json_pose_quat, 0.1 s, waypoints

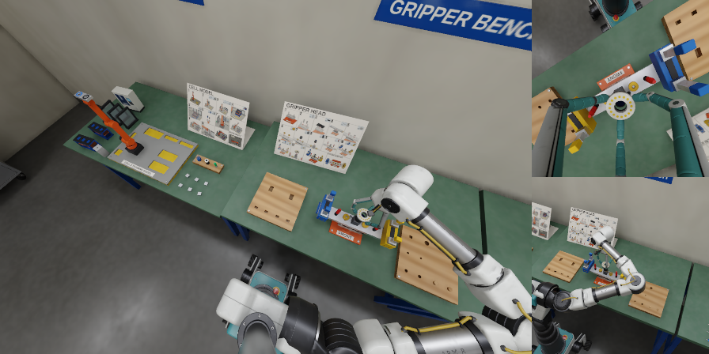R 490 -242 200, 0 0 -100, 86 50 0, 51, tips 0 -31 199, 28 16 199, -28 17 200. Base. Camera 114 18 972, 43 20 -88, 41 -91 -1
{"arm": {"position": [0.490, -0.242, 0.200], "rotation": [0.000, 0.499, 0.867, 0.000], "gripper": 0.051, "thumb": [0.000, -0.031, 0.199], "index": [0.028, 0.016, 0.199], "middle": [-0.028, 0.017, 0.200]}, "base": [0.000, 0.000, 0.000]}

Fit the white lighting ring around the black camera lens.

{"arm": {"position": [0.490, -0.241, 0.196], "gripper": 0.036, "thumb": [0.000, -0.021, 0.197], "index": [0.013, 0.008, 0.196], "middle": [-0.013, 0.009, 0.196]}}
